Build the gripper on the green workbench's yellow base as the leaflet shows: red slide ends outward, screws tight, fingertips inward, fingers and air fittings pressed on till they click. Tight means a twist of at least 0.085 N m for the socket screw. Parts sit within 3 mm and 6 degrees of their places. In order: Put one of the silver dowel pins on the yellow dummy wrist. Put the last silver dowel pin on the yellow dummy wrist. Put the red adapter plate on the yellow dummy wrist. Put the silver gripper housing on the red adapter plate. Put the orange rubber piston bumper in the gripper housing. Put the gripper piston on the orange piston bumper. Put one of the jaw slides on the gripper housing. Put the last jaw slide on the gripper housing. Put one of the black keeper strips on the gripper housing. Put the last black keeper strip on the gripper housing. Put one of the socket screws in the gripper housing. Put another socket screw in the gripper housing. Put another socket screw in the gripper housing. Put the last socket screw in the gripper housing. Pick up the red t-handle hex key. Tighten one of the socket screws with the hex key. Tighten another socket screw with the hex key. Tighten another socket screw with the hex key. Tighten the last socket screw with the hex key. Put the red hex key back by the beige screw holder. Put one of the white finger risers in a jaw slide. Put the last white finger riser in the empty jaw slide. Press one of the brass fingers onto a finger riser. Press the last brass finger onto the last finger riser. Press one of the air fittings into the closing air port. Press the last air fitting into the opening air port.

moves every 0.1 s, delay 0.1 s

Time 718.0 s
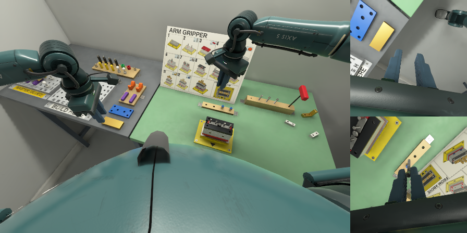C556 R547596350500600501436499577009e605534303 L438599314500600500513500401024e379535269 E494555

R517500448499460500500
R516500452500462499500
R514502458500467499500e522498472
R509507470499478500500
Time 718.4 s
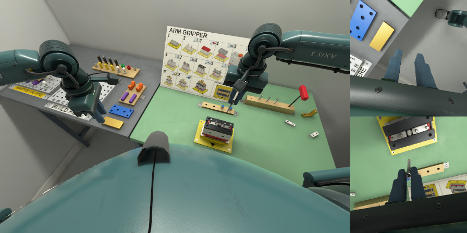C556 R553596332499600501407499537009e618535290 L438599314500600500513500401024e379535269 E494555

R504511485499490500500
R502510494
hold
hold
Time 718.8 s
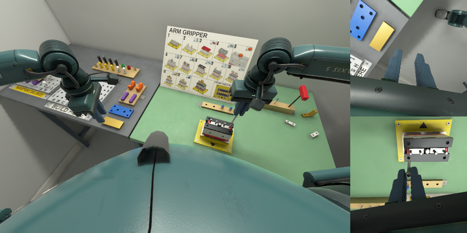C556 R557600321500600501401500510009e622535285 L438599314500600500513500401024e379535269 E494555

hold
R500503501
R499507501
R499508500
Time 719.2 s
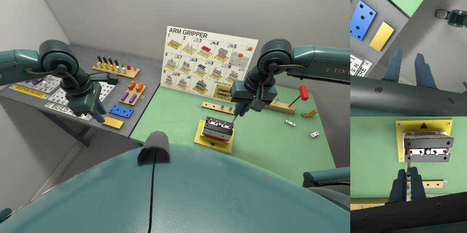C556 R557600321500600501401500511009e622535285 L438599314500600500513500401024e379535269 E494555

R500506500
R500505500
R500505500
R500505500
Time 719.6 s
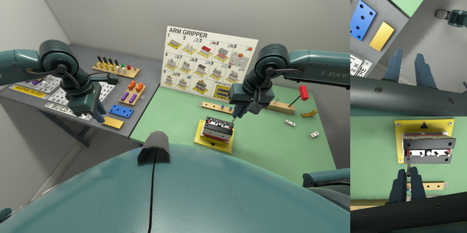C556 R557603321500600501401500511009e622536286 L438599314500600500513500401024e379535269 E494555

R501505500
R501506500
R500506500
hold
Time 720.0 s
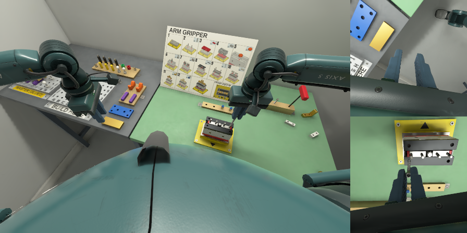C556 R557605321500600501401500511009e621537286 L438599314500600500513500401024e379535269 E494555

R500501500
hold
hold
R500508500
R500517500
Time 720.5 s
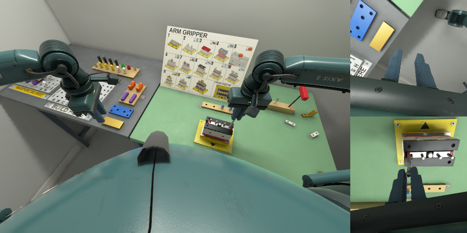C556 R557606321500600501401500511009e621537286 L438599314500600500513500401024e379535269 E494555

R500523500
R499523499
R499519499
R500513500500502500500
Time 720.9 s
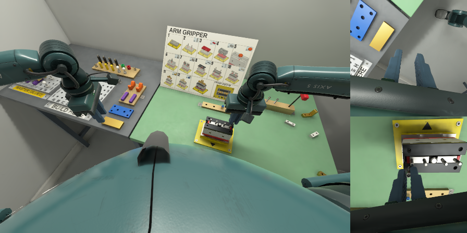C556 R557614321500600501401500511009e620540287 L438599314500600500513500401024e379535269 E494555

R500507500499512500500
R500503500500522500500
R500502500500528499500
R500502500500528499500e499498502
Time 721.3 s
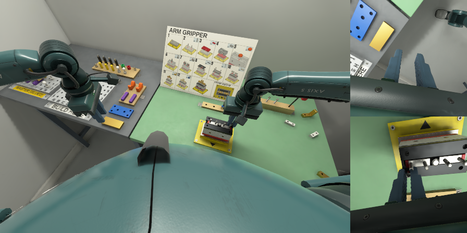C556 R557618321500600500403500526009e620542288 L438599314500600500513500401024e379535270 E494555

R500502500500519500500
hold
hold
R500501500
